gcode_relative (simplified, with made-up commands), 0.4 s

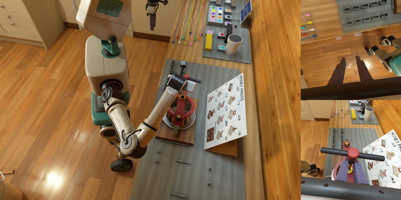R 426 -216 360, 38 55 -74, 83 -56 1, 15. L 361 361 317, 1 1 -100, -43 -90 -1, 34. Base. Camera 131 -867 1178, 10 58 -81, 99 -17 0

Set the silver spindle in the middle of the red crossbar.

T1 G91 G1 X0.1 Y-0.1 Z-1.8 A-0.1 B0.1 C0.1 S0.4
